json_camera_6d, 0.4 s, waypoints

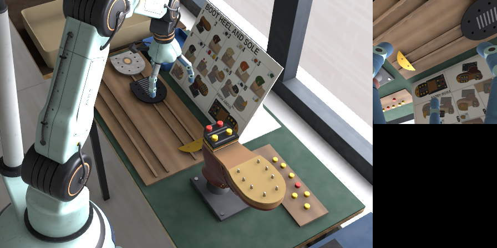R -61 -137 1464, 1 70 71, 49 -62 61, 134, tips 0 -75 147, 65 38 147, -65 37 147. Base. Camera 1947, 1 -70 -72
{"arm": {"position": [-0.061, -0.137, 1.464], "rotation": [-0.869, -0.346, 0.352, 0.494, -0.620, 0.609], "gripper": 0.134, "thumb": [0.000, -0.075, 0.147], "index": [0.065, 0.038, 0.147], "middle": [-0.065, 0.037, 0.147]}, "base": [0.000, 0.000, 0.000]}

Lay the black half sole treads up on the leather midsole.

{"arm": {"position": [-0.124, -0.172, 1.596], "rotation": [-0.870, -0.352, 0.345, 0.493, -0.625, 0.605], "gripper": 0.134, "thumb": [0.000, -0.075, 0.147], "index": [0.065, 0.038, 0.147], "middle": [-0.065, 0.037, 0.147]}, "base": [0.000, 0.000, 0.000]}
